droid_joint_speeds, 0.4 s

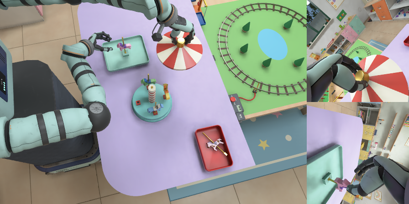R joints 79 14 -88 102 26 -72 40, 436 164 108, 80 1 -60, -1 100 0, 34, tips 13 16 104, 18 63 105, 3 63 105. L joints 98 14 -48 43 75 -92 67, 683 -19 292, 0 0 -100, -100 9 0, 23, tips 13 -21 104, 18 -57 105, 4 -56 105. Torso joints 241. Base. Camera 473 -442 934, 9 34 -94, 97 -25 1

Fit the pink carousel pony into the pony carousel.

[-0.02, -0.02, -0.06, -0.33, -0.17, 0.38, -0.09, 0.57, 0.000, 0.000, 0.000, 0.000, 0.000, 0.000, 0.000, 0.000, 0.000, 0.00, 0.00, 0.00, 0.00, 0.00, 0.00, 0.00, 0.90, 0.000, 0.000, 0.000, 0.000, 0.000, 0.000, 0.000, 0.000, 0.000, 0.000, 0.000, 0.000, 0.000]
